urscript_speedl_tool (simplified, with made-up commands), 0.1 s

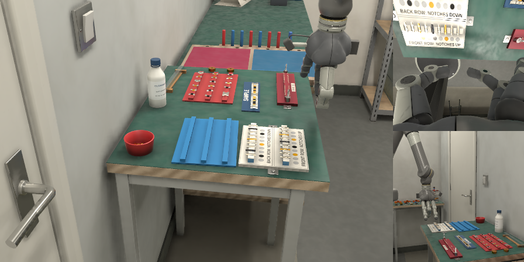R 301 426 925, 0 100 4, 15 -4 99, 35, tips 0 -30 158, 30 125 157, 0 28 160, -30 125 157. Base. Camera 536, 0 49 87, 100 1 0

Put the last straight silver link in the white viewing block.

speedl(in_tool([-0.009, 0.000, 0.002, 0.00, 0.00, 0.00]), a=5)
rq_move(196)
set_thumb([0.000, 0.000, 0.000])
set_index([0.000, 0.000, 0.000])
set_middle([0.000, 0.000, 0.000])
set_ring([0.000, 0.000, 0.000])
set_base([0.000, 0.000, 0.00])
